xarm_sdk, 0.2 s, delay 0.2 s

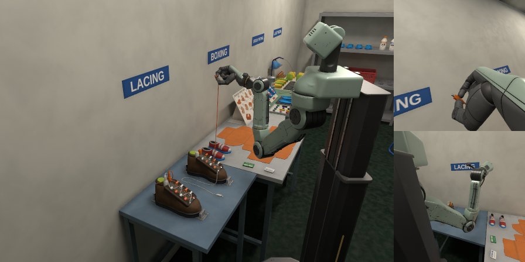R 435 -465 603, 93 -15 -34, 7 -84 55, 0, tips 23 43 129, 25 67 130, 8 54 75, -14 52 67. Base. Camera 508 1066 1002, 2 -90 -43, -100 -2 -1
arm.set_servo_cartesian([434.9, -464.6, 603.5, 121.8, -50.1, 55.7])
arm.set_gripper_position(0)
arm.move_thumb(23.1, 42.6, 129.2)
arm.move_index(24.6, 66.9, 130.4)
arm.move_middle(8.0, 54.4, 75.1)
arm.move_ring(-14.1, 52.1, 67.1)
base.move(0.0, 0.0, 0.0)

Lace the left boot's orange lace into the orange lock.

arm.set_servo_cartesian([361.6, -525.7, 573.9, 126.4, -55.5, 44.6])
arm.move_thumb(24.0, 49.4, 126.8)
arm.move_index(25.6, 58.9, 125.4)
arm.move_middle(8.0, 54.4, 75.0)
base.move(0.2, 0.0, 0.0)
